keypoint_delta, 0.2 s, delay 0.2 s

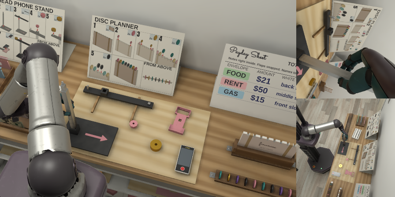R -276 1180 788, 88 40 -24, 26 0 96, 15, tips 16 32 124, 24 61 125, 7 62 125, -10 43 56, -22 42 51. Base. Camera 1359, 2 81 58, 100 -3 0

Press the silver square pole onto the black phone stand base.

R501528499504501515496501487t504537482i497481492m499482491r500500500l501499501
